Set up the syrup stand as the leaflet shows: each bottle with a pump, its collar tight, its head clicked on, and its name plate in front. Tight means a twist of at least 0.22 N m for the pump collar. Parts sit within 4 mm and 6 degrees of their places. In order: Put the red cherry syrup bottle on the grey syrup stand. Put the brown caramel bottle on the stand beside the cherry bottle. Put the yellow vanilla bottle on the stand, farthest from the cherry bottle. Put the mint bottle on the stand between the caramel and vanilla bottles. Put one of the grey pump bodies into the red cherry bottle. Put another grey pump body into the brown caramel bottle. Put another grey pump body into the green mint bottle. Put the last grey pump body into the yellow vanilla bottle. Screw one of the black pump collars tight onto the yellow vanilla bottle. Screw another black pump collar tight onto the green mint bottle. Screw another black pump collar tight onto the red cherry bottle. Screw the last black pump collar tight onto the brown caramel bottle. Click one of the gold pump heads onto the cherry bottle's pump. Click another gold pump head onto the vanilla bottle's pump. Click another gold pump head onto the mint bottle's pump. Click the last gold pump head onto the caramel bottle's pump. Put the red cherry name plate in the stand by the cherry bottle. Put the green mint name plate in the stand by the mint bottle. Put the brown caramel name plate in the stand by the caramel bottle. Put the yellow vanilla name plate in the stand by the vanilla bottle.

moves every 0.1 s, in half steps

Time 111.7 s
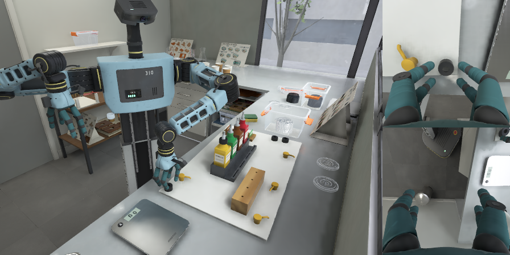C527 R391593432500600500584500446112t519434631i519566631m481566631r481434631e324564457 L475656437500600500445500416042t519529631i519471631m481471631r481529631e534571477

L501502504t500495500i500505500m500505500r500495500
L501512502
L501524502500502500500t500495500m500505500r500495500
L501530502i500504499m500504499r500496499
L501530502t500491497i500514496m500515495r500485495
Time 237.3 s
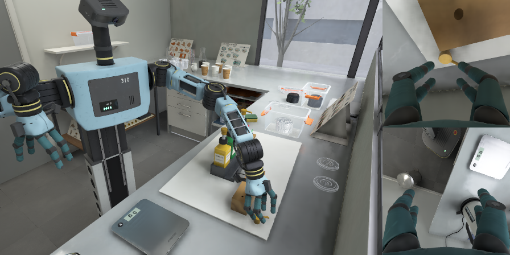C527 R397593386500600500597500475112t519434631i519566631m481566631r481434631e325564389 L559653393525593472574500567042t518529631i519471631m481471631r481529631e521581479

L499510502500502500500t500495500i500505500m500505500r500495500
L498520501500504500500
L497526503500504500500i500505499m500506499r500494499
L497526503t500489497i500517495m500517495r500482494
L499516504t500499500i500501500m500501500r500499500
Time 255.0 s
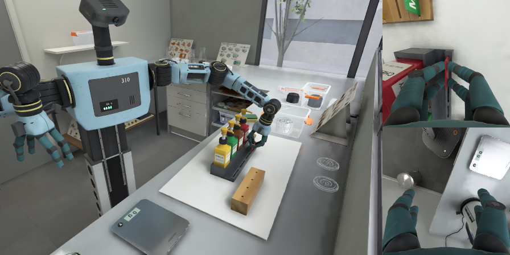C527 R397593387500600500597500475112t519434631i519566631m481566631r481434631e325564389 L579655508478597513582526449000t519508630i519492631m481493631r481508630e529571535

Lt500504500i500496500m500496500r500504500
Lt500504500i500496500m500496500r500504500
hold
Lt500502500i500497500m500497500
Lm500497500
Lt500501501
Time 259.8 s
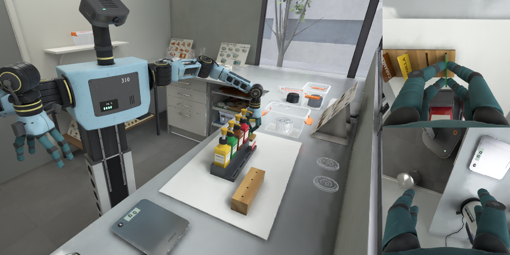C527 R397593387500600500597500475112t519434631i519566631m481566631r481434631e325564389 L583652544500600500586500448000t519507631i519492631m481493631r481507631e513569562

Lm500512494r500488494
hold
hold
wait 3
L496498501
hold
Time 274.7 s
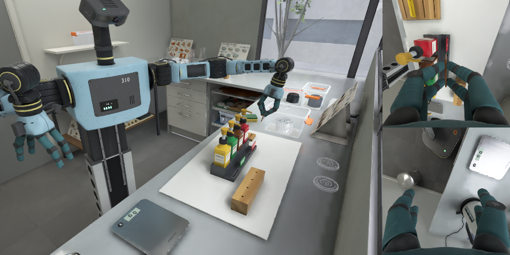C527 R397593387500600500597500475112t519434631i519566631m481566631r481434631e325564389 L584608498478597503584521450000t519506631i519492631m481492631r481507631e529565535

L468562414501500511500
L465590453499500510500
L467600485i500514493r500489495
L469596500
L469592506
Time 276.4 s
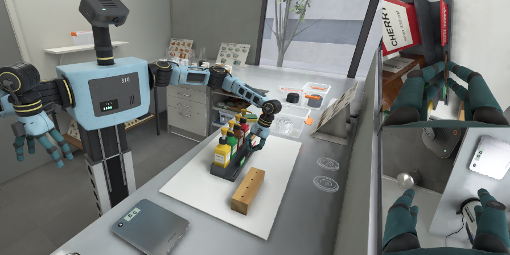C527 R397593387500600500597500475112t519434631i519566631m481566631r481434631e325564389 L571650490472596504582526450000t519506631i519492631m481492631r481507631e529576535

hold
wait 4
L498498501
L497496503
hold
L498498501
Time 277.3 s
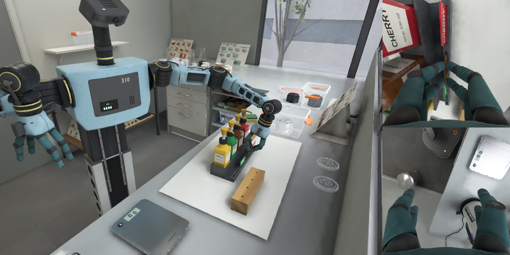C527 R397593387500600500597500475112t519434631i519566631m481566631r481434631e325564389 L571649490472596504582526448000t519506631i519492631m481492631r481507631e529576535

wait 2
L498500501
L496504501
L495508503
L495510503
L495508503
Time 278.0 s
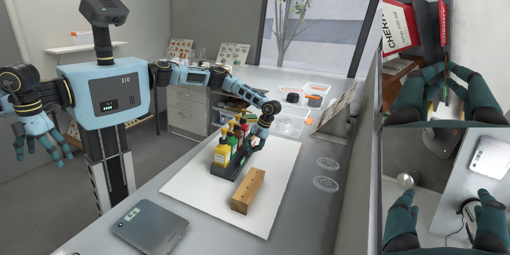C527 R397593387500600500597500475112t519434631i519566631m481566631r481434631e325564389 L570651490472596504582526448000t519506631i519492631m481492631r481507631e529576535

L496506501
L498504501502500499500
L499502504
L497502503507502496500
L496504499512504493500
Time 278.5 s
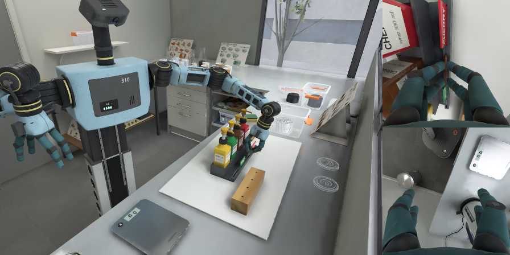C527 R397593387500600500597500475112t519434631i519566631m481566631r481434631e325564389 L570652490473596506582526449000t519506631i519492631m481492631r481507631e529576535

L492506498513504491500
L488506499510504493500
L487506501
L486506504
L488506505502500501500
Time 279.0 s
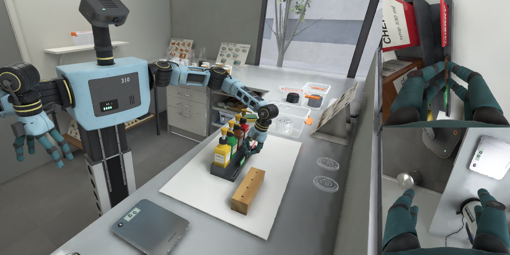C527 R397593387500600500597500475112t519434631i519566631m481566631r481434631e325564389 L569654490478597513582526448000t519506631i519492631m481492631r481507631e529577535

hold
hold
hold
Lt500493497i500512495m500510496r500490496
Lt500497499i500505498m500504498r500496498
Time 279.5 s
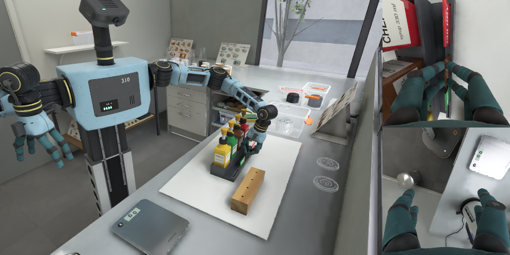C527 R397593387500600500597500475112t519434631i519566631m481566631r481434631e325564389 L568654490478597514582526449000t519506631i519491631m481492631r481507631e529577535

Lt500501500i500499500m500499500r500501500
Lt500503500i500497500m500497500r500503500
Lt500505500i500496500m500496500r500505500
Lt500508499i500494499m500494499r500507500
Lt500506500i500496500m500496500r500505500
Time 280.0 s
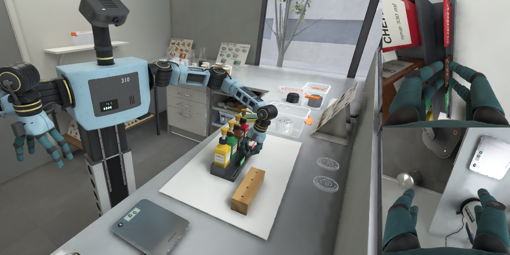C527 R397593387500600500597500475112t519434631i519566631m481566631r481434631e325564389 L568654491478596514582526449010t519513631i519486631m481487631r481512631e529577535

Lt500503500i500499500m500498500
hold
hold
L500478500
L504454501499500498500
L514428502497500497500
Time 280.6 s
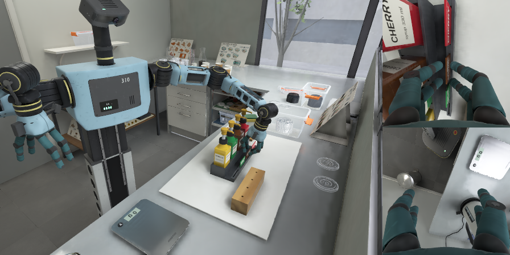C527 R397593387500600500597500475112t519434631i519566631m481566631r481434631e325564389 L568652490478597514582526449012t519514631i519486631m481486631r481514631e529576535

L526414509495500495500t500502500i500497500m500498500r500502500
L551418533496498493500
L572432562494498490500t500502500
L584462588494498490500i500499500
L584490607494500490500
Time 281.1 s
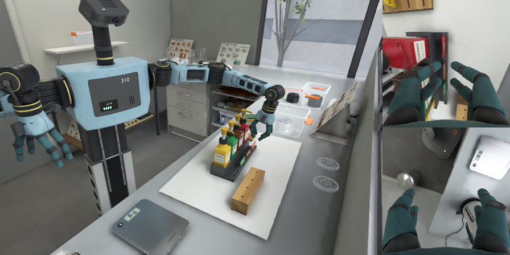C527 R397593387500600500597500475112t519434631i519566631m481566631r481434631e325564389 L581635499483598509584519449017t519516631i519483631m481484631r481516631e528572539

L574508620496500491500
L557514630496500491500
L520516636495500488500
L482518638496500486500
L441516629496500486500
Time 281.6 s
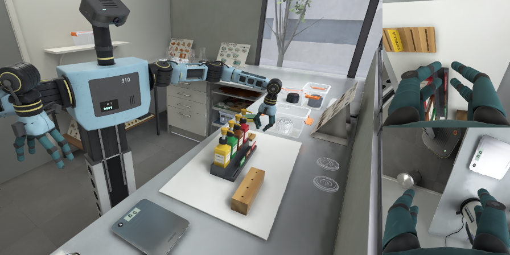C527 R398593387500600500597500475112t519434631i519566631m481566631r481434631e325564389 L591639528490599505585511448017t519517631i519483631m481484631r481516631e524570548

L414514615494498490500e413458619
L397512602494498492500e402456606
L391514592493498494500e393462593
L401520580495500495500e403466571
L417528566495500495500e424478549
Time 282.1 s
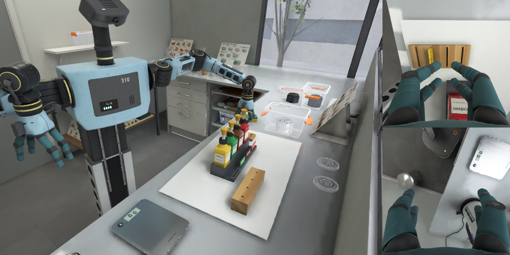C527 R397593387500600500597500475112t519434631i519566631m481566631r481434631e325564389 L570642551498600501586502448017t519517631i519483631m481484631r481516631e502561571

L448540544
L475544522
L492534506
hold
hold
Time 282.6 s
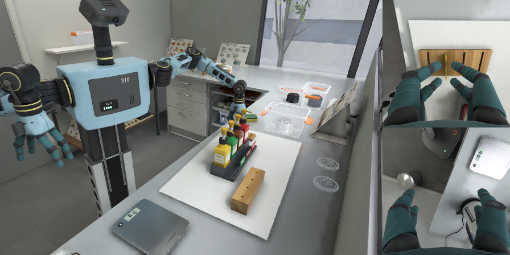C527 R397593387500600500597500475112t519434631i519566631m481566631r481434631e325564389 L564650556500600500586500448017t519517631i519483631m481484631r481516631e498560574

hold
hold
hold
hold
L501500498
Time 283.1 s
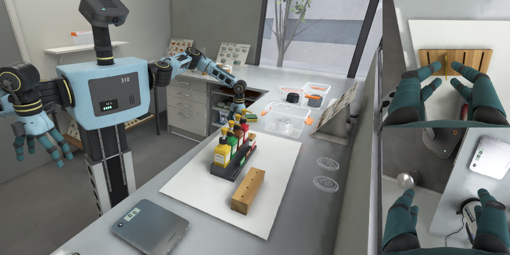C527 R397593387500600500597500475112t519434631i519566631m481566631r481434631e325564389 L564650556500600500586500448017t519517631i519483631m481484631r481516631e498560574

hold
hold
hold
L496510501t500499500i500502500m500501500r500499500
L496520501499498498500t500496499i500507498m500506498r500494498
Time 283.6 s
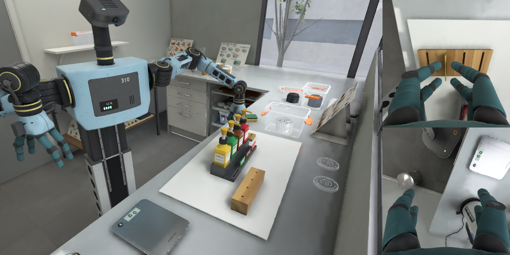C527 R397593387500600500597500475112t519434631i519566631m481566631r481434631e325564389 L564650556500600500586500448017t519516631i519484631m481484631r481516631e498560573

L498526499t500499500i500501500m500501500r500499500
L498524499
L498516499500500500500
L498508501
hold
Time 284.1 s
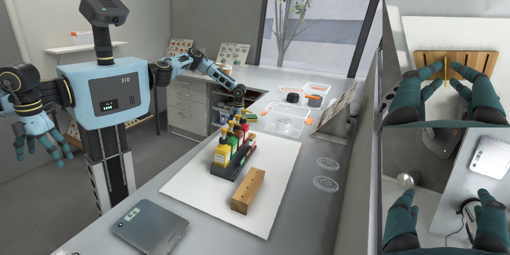C527 R397593387500600500597500475112t519434631i519566631m481566631r481434631e325564389 L564655556500600499586500449014t519515631i519485631m481485631r481515631e500561573

Lt500495500i500505500m500505500r500496500
hold
Lt500495500i500505500r500496500
Lt500495500i500505500m500505500r500496500
Lt500495500i500505500m500505500r500496500
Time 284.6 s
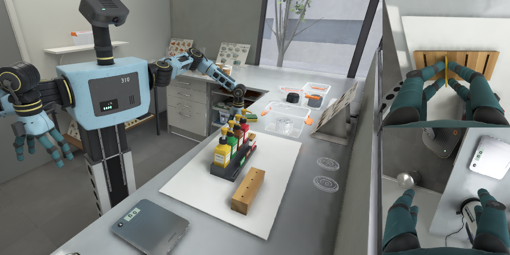C527 R397593387500600500597500475112t519434631i519566631m481566631r481434631e325564389 L564655556500600499586500449002t519509631i519491631m481491631r481510631e500561573

Lt500495500i500505500m500505500r500496500
Lt500500499i500501500m500502500r500496500
Lt500497499i500505498m500504499r500497499
Lt500494497i500510495m500509496r500493496
Lt500490496i500514493m500513493r500488494
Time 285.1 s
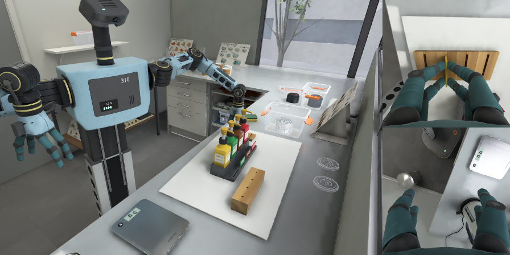C527 R397593387500600500597500475112t519434631i519566631m481566631r481434631e325564389 L564655556500600499586500449000t519507631i519492631m481493631r481508631e500561573

L500498500m500513493r500488494
L498490499
L498480499
L498472499
L498468501
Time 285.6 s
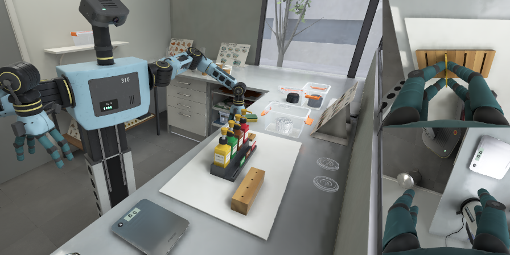C527 R397593387500600500597500475112t519434631i519566631m481566631r481434631e325564389 L564652556500600500586499449000t519507631i519493631m481493631r481508631e499560573

L498476501
hold
hold
hold
L498478499
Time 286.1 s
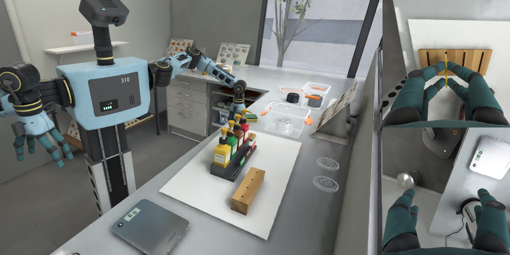C527 R397593387500600500597500475112t519434631i519566631m481566631r481434631e325564389 L564650556500600499586500449000t519507631i519493631m481493631r481508631e498560574

L498454499e485498508
L498424499
L499402496499500502500
L506382485501500504500
L518374464502500509500
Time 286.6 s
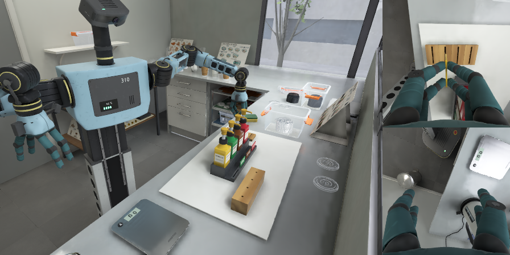C527 R397593387500600500597500475112t519434631i519566631m481566631r481434631e325564389 L564633555500600500586500449000t519507631i519493631m481493631r481508631e494557575

L538392430501500511500e551508473
L555420399501500511500
L569452378502500509500
L573474367502500509500
L574486361502500509500
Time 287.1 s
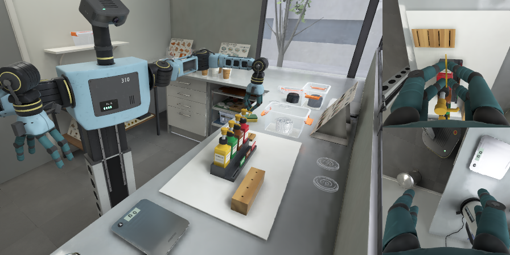C527 R397593387500600500597500475112t519434631i519566631m481566631r481434631e325564389 L578615531492600501586508449000t519507631i519493631m481493631r481508631e510561564

L569490357502500509500
L557492354502500507500
L538490349502500507500
L508488346502500507500
L478488347502500507500
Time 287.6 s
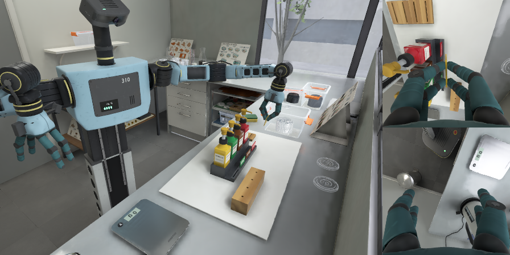C527 R398593387500600500597500475112t519434631i519566631m481566631r481434631e325564389 L588613498484599502585514449000t519507631i519493631m481493631r481508631e529570536

L450488353502500507500
L429486362500500506500e511502447
L414488370500500508500
L408494375500500508500
L406516384499500510500
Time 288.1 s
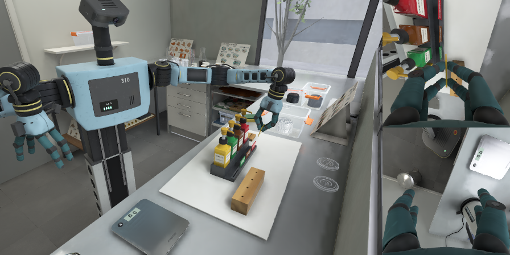C527 R397593387500600500597500475112t519434631i519566631m481566631r481434631e325564389 L571611468480598504584519450000t519507631i519493631m481493631r481508631e532572523

L406544397501498511500
L417578425501498511500
L431600456499500510500
L449608484498500508500
L463604500
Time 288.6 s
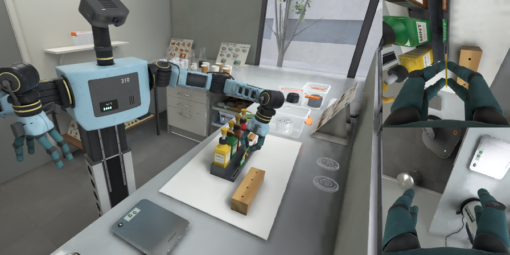C527 R397593386500600500597500475112t519434631i519566631m481566631r481434631e325564389 L557628455474596505583525450000t519507631i519493631m481493631r481508631e531579518

L469598506
L471594506
L476580506
L480564505
L488538505
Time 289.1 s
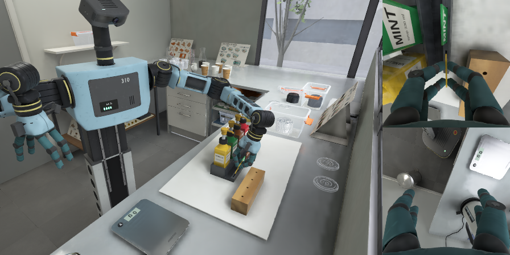C527 R397593387500600500597500475112t519434631i519566631m481566631r481434631e325564389 L551648455472596504583526450000t519507631i519493631m481493631r481508631e530585520

hold
hold
L498498501
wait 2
L498502501500502500500
L497506503500504500500
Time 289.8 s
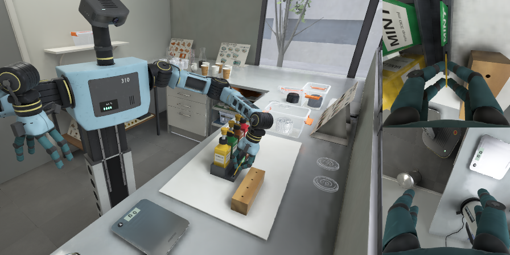C527 R397593387500600500597500475112t519434631i519566631m481566631r481434631e325564389 L550649456473596504583526450000t519507631i519493631m481493631r481508631e530586521

L495510503500504500500
L495510503
L497508503
L497504503
L499502504502500499500
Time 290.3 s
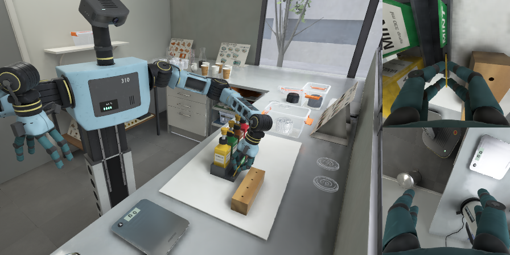C527 R397593387500600500597500475112t519434631i519566631m481566631r481434631e325564389 L550652456473596504582526448000t519507631i519493631m481493631r481508631e529587521

L499502504505502497500
L498504501508504494500
L494506498512504493500
L490506497512504493500
L490506499508502494500
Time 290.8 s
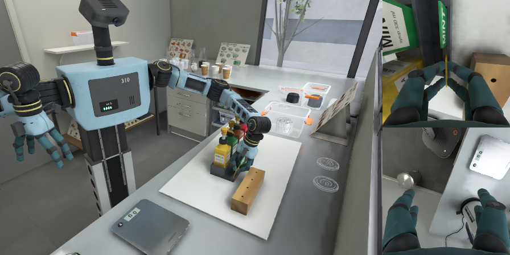C527 R397593387500600500597500475112t519434631i519566631m481566631r481434631e325564389 L549653456476596511581526448000t519507631i519493631m481493631r481508631e529587518

L489506503
L488506505502500499500
L492506506
hold
hold
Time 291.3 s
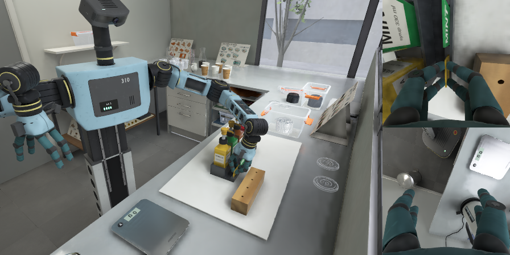C527 R397593387500600500597500475112t519434631i519566631m481566631r481434631e325564389 L548654456478597514582526448000t519507631i519492631m481493631r481507630e529588518

hold
hold
Lt500496498i500507497m500506497r500494498
L498498501t500500501i500501500m500501500r500499500
Lt500502500i500498500m500498500r500502500
Lt500504500i500496500m500496500r500504500
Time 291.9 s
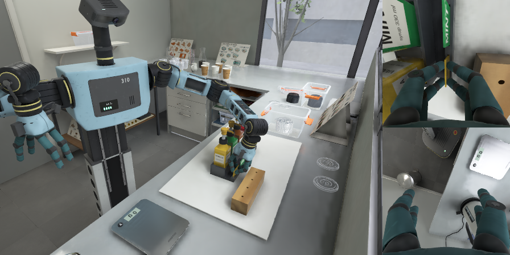C527 R397593387500600500597500475112t519434631i519566631m481566631r481434631e325564389 L548654456478597514582526448001t519508632i519491632m481491632r481508631e529588518

Lt500507499i500495499m500495499r500507500
Li500495499m500495499r500507500
Li500497499m500497500r500503500
Lt500501500i500499500
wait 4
L499498504
hold
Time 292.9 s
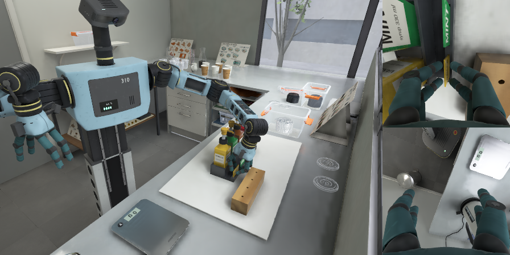C527 R397593387500600500597500475112t519434631i519566631m481566631r481434631e325564389 L548654456478597514582526448012t519514631i519486631m481486631r481514631e529588518

hold
hold
L499480502
L502460501
L507436496
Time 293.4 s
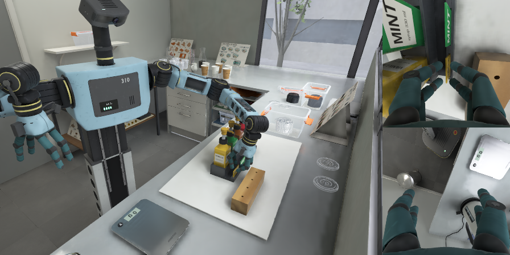C527 R397593387500600500597500475112t519434631i519566631m481566631r481434631e325564389 L548650456478597514582526448012t519514631i519486631m481486631r481514631e530587519

L515420492t500507500i500493500m500493500r500507500
L523402486t500516500i500484500m500484500r500516500
L528388483
L533382480r500511500
L535384479e509448455
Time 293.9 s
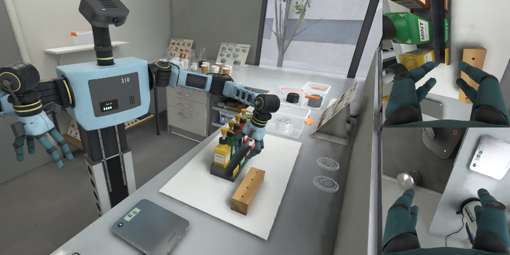C527 R397593387500600500597500475112t519434631i519566631m481566631r481434631e325564389 L554627453478597513582526449042t519530631i519471631m481471631r481529631e531580515

L533396480e506442456
L530410483e503442461
L522430488e501448467
L517448490e499458473
L509470496
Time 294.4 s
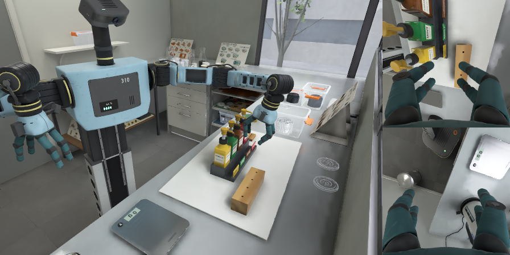C527 R397593387500600500597500475112t519434631i519566631m481566631r481434631e325564389 L560611449478597514582526449044t519530631i519470631m481470631r481530631e532568507

hold
hold
hold
hold
hold
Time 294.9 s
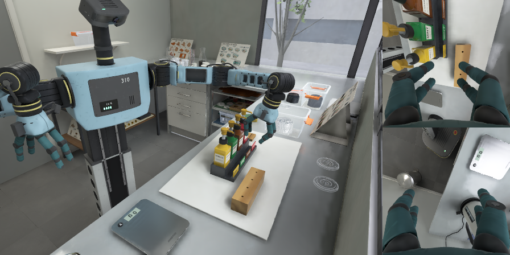C527 R397593387500600500597500475112t519434631i519566631m481566631r481434631e325564389 L560609449478597514582526448044t519530631i519470631m481470631r481530631e532567506

hold
hold
hold
hold
hold
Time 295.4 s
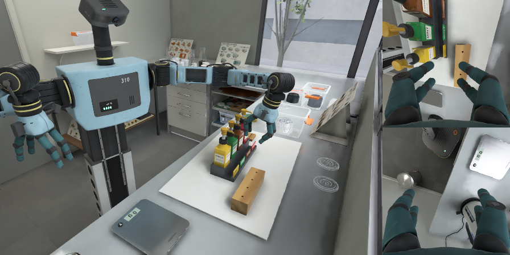C527 R397593387500600500597500475112t519434631i519566631m481566631r481434631e325564389 L560609449478597514582526448044t519530631i519470631m481470631r481530631e532567506

done
